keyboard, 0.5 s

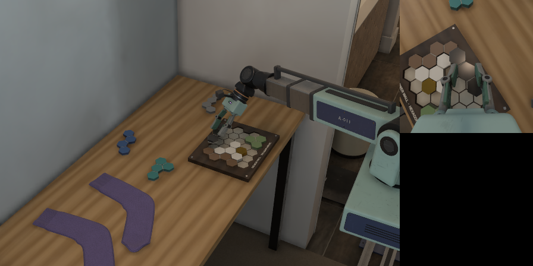R 74 1125 1564, -53 78 -32, -52 -1 85, 37. Base. Camera 1194, 0 59 81, 100 0 0

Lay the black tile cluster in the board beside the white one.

> d1 f4 s1 x12
